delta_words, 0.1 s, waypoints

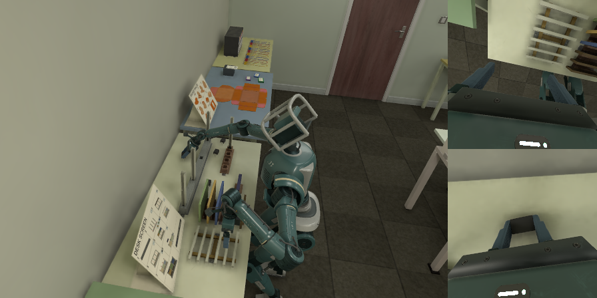R -213 1324 1759, -61 79 -4, -6 0 100, 43. L 71 1059 867, 0 100 0, 16 0 99, 110. Base. Camera 1342, 3 58 81, 100 -5 0

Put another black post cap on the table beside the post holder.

R up 20 close 10 L right 0 B501500500
